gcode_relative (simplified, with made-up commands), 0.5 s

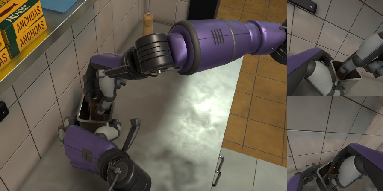R 877 224 156, 10 29 -95, 96 -29 1, 36, tips 27 52 217, 41 113 219, 11 113 219, -17 75 98, -39 74 89. L 858 248 90, 56 -66 -50, -76 -65 0, 100, tips 26 -20 217, 37 -146 220, 7 -146 219, -22 -145 213, -48 -145 191. Camera 291 604 901, 49 -50 -72, -69 -72 3

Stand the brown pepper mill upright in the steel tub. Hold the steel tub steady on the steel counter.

T1 G91 G1 X0.1 Y-0.4 Z-27.1 A-0.1 B0.2 C-0.1 S20.9
T2 G91 G1 X0.1 Y0.0 Z0.0 A0.0 B0.0 C0.0 S85.1
